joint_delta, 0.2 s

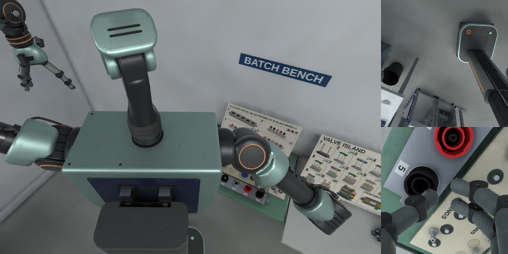R joints -36 52 100 48 -59 -3, 250 -467 867, 2 2 -100, 98 19 3, 12, tips 0 -15 145, 12 14 146, -12 14 146. L joints 18 131 117 -46 90 -70, 338 392 1446, 0 0 -100, 0 -100 0, 126, tips 0 75 145, 12 -74 147, -12 -74 147. Torso joints 902. Base. Camera -235 -92 1882, 66 0 -75, 0 -100 1

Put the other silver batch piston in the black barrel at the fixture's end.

R508557411595540328502t500499500i500501500m500501500 L500499500499501500500 B500500500
